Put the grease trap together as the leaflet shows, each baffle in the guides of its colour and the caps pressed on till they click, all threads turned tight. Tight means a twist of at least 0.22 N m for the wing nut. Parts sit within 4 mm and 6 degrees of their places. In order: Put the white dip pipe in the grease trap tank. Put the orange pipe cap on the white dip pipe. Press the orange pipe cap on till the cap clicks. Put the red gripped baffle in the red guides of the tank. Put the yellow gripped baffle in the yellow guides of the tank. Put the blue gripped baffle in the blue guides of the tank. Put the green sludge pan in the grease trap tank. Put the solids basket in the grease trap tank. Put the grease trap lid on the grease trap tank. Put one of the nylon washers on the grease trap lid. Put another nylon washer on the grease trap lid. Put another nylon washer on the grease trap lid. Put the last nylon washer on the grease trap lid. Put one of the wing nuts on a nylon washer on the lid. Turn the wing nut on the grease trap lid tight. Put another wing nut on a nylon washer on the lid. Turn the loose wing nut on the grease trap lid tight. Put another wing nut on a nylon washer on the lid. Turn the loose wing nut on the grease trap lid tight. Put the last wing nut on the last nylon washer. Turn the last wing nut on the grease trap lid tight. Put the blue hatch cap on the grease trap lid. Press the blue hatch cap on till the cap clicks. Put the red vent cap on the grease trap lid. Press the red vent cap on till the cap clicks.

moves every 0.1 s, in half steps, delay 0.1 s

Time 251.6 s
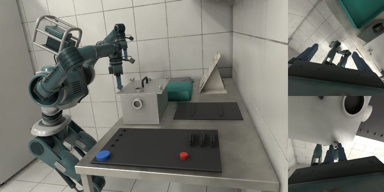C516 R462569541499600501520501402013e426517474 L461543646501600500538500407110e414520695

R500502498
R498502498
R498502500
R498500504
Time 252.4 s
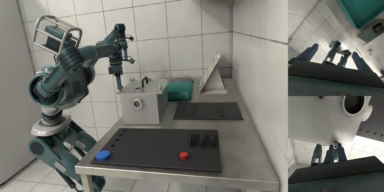C516 R461569541499600500520500402013e427517474 L461543645501600500538500407110e414520695

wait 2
R502500500
R500504500
R500506502
R502506502
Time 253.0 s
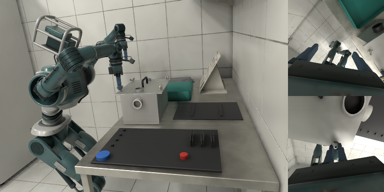C516 R461569541499600501520501402013e426517474 L461543646501600500538500407110e414520695

R502504502500506500500
R502504502500548500500
R502502504500584500500
R502502502500568500500
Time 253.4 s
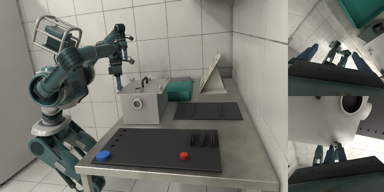C516 R461569541499600500508500400013e426517474 L461543646501600500538500407110e414520695

R502502502500530500500
R502502502500508500500
hold
hold
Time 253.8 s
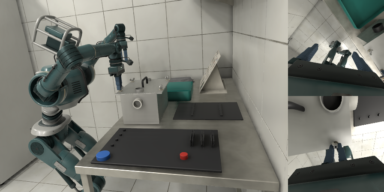C516 R461569541499600500477500403013e425515475 L461543646501600500538500407110e414520695

R502502502500500500531
hold
hold
hold
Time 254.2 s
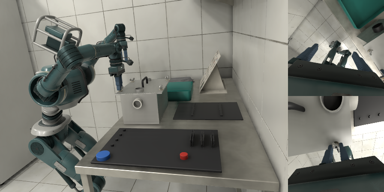C516 R462570541499600500477500403026e426515475 L461543646501600500538500407110e414521695

hold
hold
R500498500
R502488502
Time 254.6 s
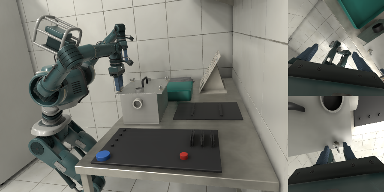C516 R462570541499600500477500403044e426515475 L461543646501600500538500407110e414520695

R506480503
R515486508
R515496510
R491500513500494500500
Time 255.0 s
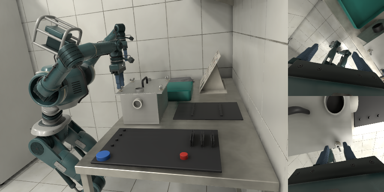C516 R464567543499600500477500403044e427514477 L461543646501600500538500407110e414520695

R466500518500488500500
R459500525500484500500
R470500532500484500500
R488500534500484500500
